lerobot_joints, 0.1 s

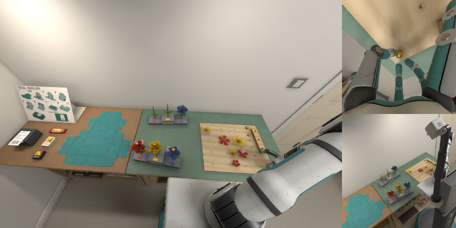R joints 59 47 104 0 30 27, 327 -443 48, 0 0 -100, 6 -100 0, 31, tips 0 -23 146, 113 -37 129, 14 19 146, -14 19 146, -112 -37 129. Torso joints 802. Base. Camera 18 189 895, 64 4 -76, 6 -100 0
{"j1.pos": 59.0, "j2.pos": 46.7, "j3.pos": 103.8, "j4.pos": 0.2, "j5.pos": 29.7, "j6.pos": 27.2, "grip.pos": 20, "thumb_x.pos": 0.0, "thumb_y.pos": -23.4, "thumb_z.pos": 146.2, "index_x.pos": 112.6, "index_y.pos": -36.7, "index_z.pos": 129.2, "middle_x.pos": 13.8, "middle_y.pos": 19.1, "middle_z.pos": 146.3, "ring_x.pos": -14.0, "ring_y.pos": 18.8, "ring_z.pos": 146.4, "little_x.pos": -112.3, "little_y.pos": -36.7, "little_z.pos": 129.1, "t1.pos": 802.2, "forward.pos": 0.0, "left.pos": 0.0, "turn_left.pos": 0.0}

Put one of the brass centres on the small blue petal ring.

{"j1.pos": 58.9, "j2.pos": 48.3, "j3.pos": 103.2, "j4.pos": 0.2, "j5.pos": 28.7, "j6.pos": 27.3, "grip.pos": 20, "thumb_x.pos": 0.0, "thumb_y.pos": -23.7, "thumb_z.pos": 146.3, "index_x.pos": 112.6, "index_y.pos": -36.2, "index_z.pos": 129.3, "middle_x.pos": 14.1, "middle_y.pos": 19.3, "middle_z.pos": 146.4, "ring_x.pos": -14.3, "ring_y.pos": 19.0, "ring_z.pos": 146.5, "little_x.pos": -112.9, "little_y.pos": -36.7, "little_z.pos": 128.6, "t1.pos": 802.1, "forward.pos": 0.0, "left.pos": 0.0, "turn_left.pos": 0.0}
